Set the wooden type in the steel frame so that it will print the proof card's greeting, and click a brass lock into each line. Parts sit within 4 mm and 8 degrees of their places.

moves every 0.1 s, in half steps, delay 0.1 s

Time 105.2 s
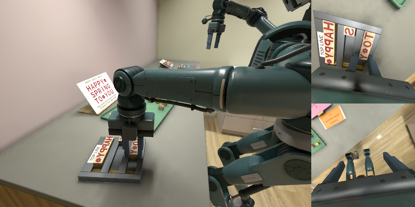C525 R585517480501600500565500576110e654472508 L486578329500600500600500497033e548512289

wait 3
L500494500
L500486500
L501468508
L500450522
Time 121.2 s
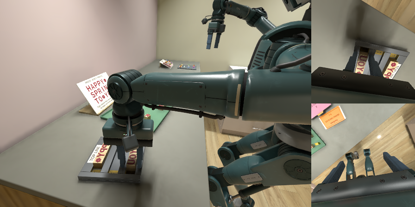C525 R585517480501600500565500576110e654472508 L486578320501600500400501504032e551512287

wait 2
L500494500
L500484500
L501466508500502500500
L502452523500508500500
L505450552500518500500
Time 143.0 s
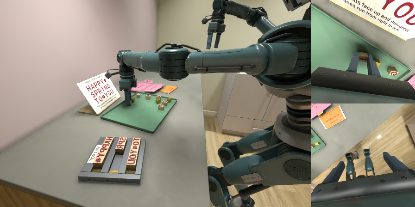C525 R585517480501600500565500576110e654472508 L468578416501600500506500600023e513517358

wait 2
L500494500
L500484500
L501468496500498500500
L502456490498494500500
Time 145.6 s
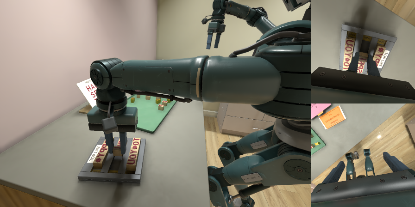C525 R585517480501600500565500576110e654472508 L476574328500600500400500504022e541510295

hold
L500502502
L499504504
L499506504500500502500
L500510502
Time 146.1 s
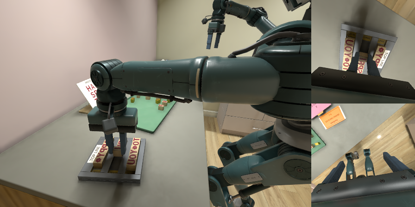C525 R585517480501600500565500576110e654472508 L475574328500600500400500504022e541510295

L500510500
L500510502
L501510504
L501510504
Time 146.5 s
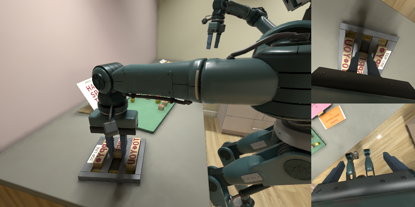C525 R585517480501600500565500576110e654472508 L475577329499600500400499504022e541510295

L499506504500500500510
L500504502
hold
hold
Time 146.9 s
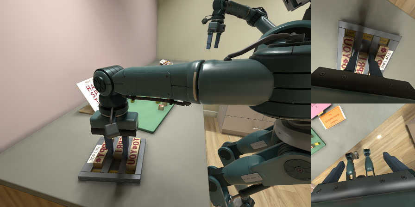C525 R585517480501600500565500576110e654472508 L475578329500600500400500504032e541510295

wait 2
L500492500
L500484502
L500466510
L504452523500502500500
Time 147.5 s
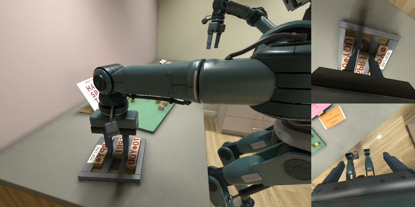C525 R585517480501600500565500576110e654472508 L476575330499600500400499504032e541510295

L509452552
L514462582500502500500
L517480607500504500500
L521492622500506500500
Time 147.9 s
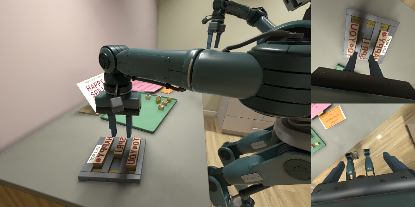C525 R585517480501600500565500576110e654472508 L478566347499600500400499506032e536510299

Re498500500 L522498628e449502558
L522500628500504498500
L519500629500506500500
L522502626500506500500
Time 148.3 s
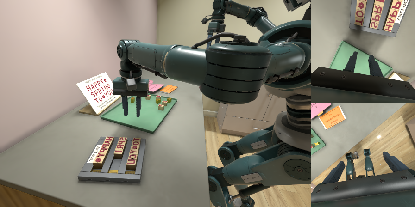C525 R585517480501600500565500576110e654472508 L482565372500600500400500509032e524511314

L522500626
L522502628502504498500
L522502628502506498500
L522500628500506500500
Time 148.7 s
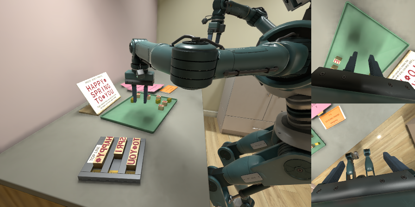C525 R585517480501600500565500576110e654472508 L487566403500600500401500514032e516513335

L520502626500504500500e483498609
L520508624500504500500e492500610
L517522607500504500500e498506599
L515532584502504500500
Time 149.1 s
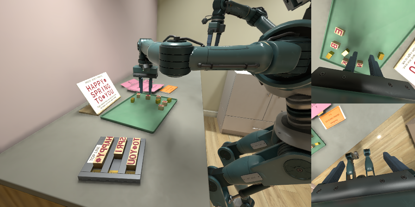C525 R585517480501600500565500576110e654472508 L491568430500600499401501517032e513513359

L509526552
L503514527
L501508508
hold
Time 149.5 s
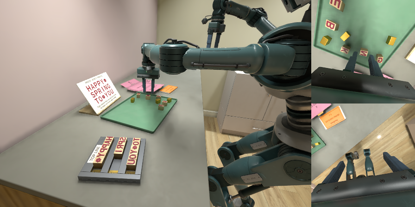C525 R585517480501600500565500576110e654473508 L492572437500600500402500518032e514515366

hold
L500500500
L500502500
L497506495500502500500
L496510491498504500500
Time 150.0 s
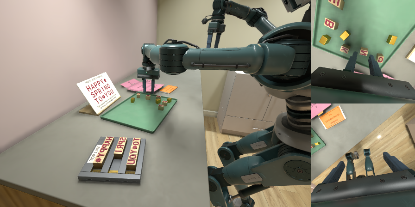C525 R585517480501600500565500576110e654473508 L492572437500600500402500518032e514515366

L497514491
L498516498
L500518500
L500518500
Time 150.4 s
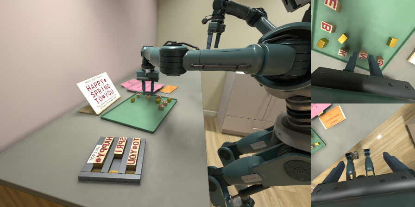C525 R585517480501600500565500576110e654473508 L491575436500600499402500519032e514517366

L500512500
L500508500
hold
hold
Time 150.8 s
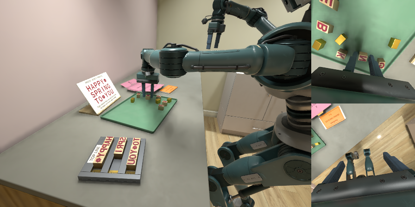C525 R585517480501600500565500576110e654473508 L491578436500600499402500519032e514518366

L500500500500500500479
hold
hold
hold
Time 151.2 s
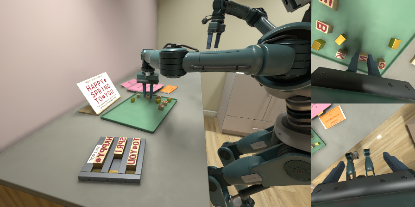C525 R585517480501600500565500576110e654473508 L491578436500600499402500519023e514518366

hold
hold
L500494500
L500484500
L499468496
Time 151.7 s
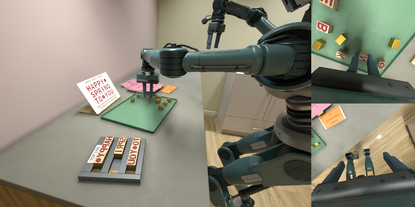C525 R585517480501600500565500576110e654473508 L491576436500600499402500519022e514517366

L498456487
L494458464500498500500
L489468435
L483484401500496500500
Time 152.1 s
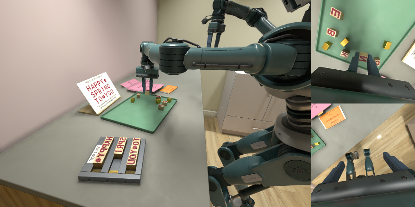C525 R585517480501600500565500576110e654473508 L490568428500600499402500519022e513513358

L480494376500494500500
L477500366500494500500
L478500362500496500500
L478500360498494500500
